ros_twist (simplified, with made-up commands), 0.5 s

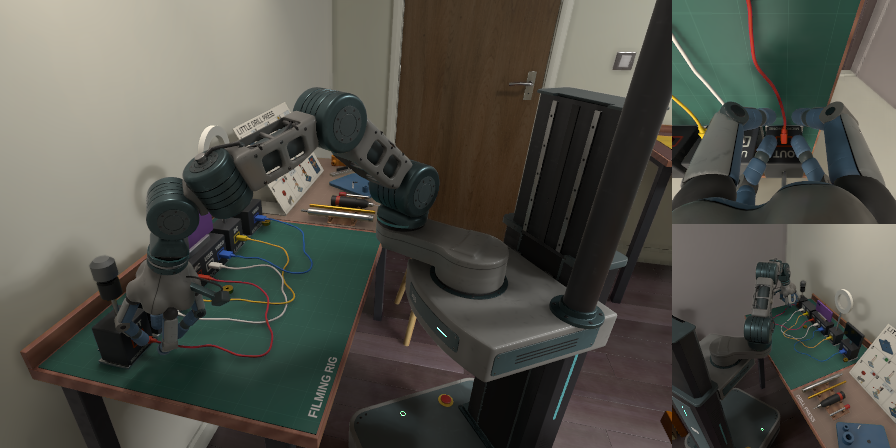R 665 -32 863, 24 -16 -96, 95 22 20, 36, tips 0 -28 158, 28 0 157, 0 28 157, -28 0 157. Base. Camera 552 588 1361, -29 -84 -46, -95 32 0

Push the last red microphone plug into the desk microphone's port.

twist: {linear: {x: -0.020, y: 0.013, z: 0.020}, angular: {x: 0.10, y: 0.16, z: 0.00}}
gripper: {position: 0.035}
thumb: {thumb_x: 0.000, thumb_y: 0.000, thumb_z: 0.000}
index: {index_x: 0.000, index_y: 0.000, index_z: 0.000}
middle: {middle_x: 0.000, middle_y: 0.000, middle_z: 0.000}
ring: {ring_x: 0.000, ring_y: 0.000, ring_z: 0.000}
cmd_vel: {linear: {x: 0.000, y: 0.000}, angular: {z: 0.000}}
